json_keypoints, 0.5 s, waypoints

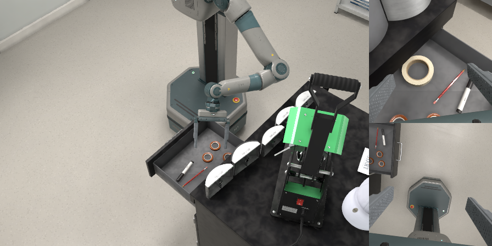R 519 59 881, 0 0 -100, 0 -100 0, 128. L 562 569 222, 54 39 -75, 70 -69 15, 128. Camera 1329 1315 1767, -40 -47 -79, -70 71 -7
{"right": {"points": [519.5, 59.4, 1001.1, 519.3, 133.2, 881.0, 519.3, -14.8, 881.2]}, "left": {"points": [496.6, 522.7, 311.4, 613.7, 517.8, 232.9, 509.5, 620.5, 210.7]}}

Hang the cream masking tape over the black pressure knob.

{"right": {"points": [519.3, 59.0, 1001.1, 519.2, 133.0, 881.1, 519.2, -15.0, 881.0]}, "left": {"points": [524.5, 504.0, 135.5, 646.8, 529.3, 70.1, 536.6, 628.1, 69.7]}}
